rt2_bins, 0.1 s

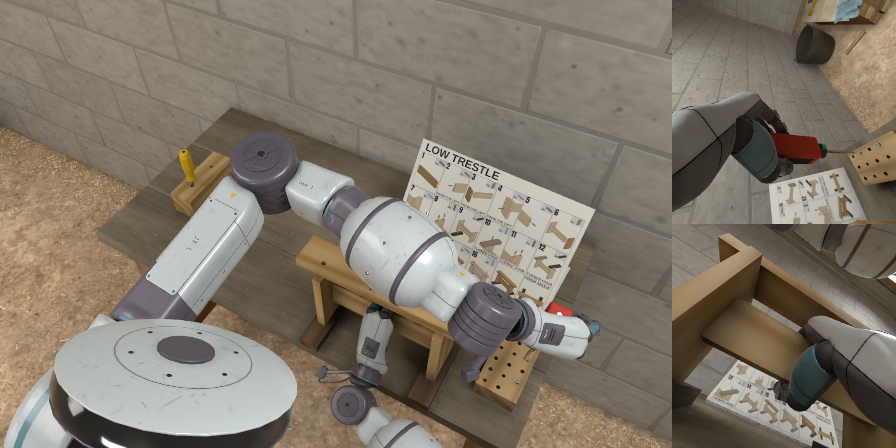R 660 1 100, 98 5 -19, 19 0 98, 22, tips 21 30 149, 30 80 151, 7 65 151. L 633 -324 302, 70 10 -71, -16 99 -1, 34, tips 17 -29 153, 31 -82 154, 2 -85 155. Base. Camera 7 -301 1222, 53 36 -77, 52 -85 -4

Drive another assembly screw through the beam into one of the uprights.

0 128 128 128 128 128 128 240 128 128 128 128 128 128 128 128 128 128 131 123 128 128 128 213 128 132 130 128 126 129 128 127 128 128 128 128
